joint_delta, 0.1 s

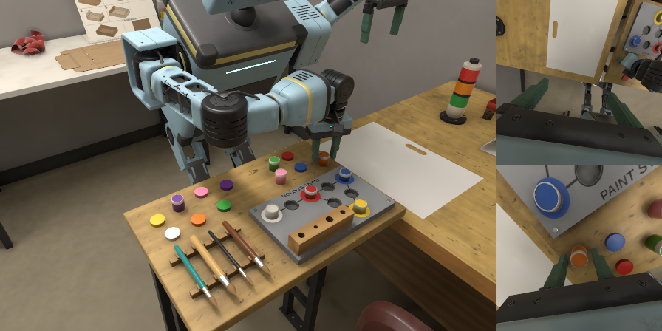R joints 120 1 -90 94 -91 91 -67, 419 77 28, 0 -1 -100, -34 -94 1, 44. L joints 9 126 60 111 134 -103 52, 367 285 316, 0 0 -100, 0 -100 0, 110. Torso joints 357. Base. Camera 990 -563 610, -67 45 -59, 56 83 0

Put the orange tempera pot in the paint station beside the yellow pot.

R500500500500500500500460 B500500500
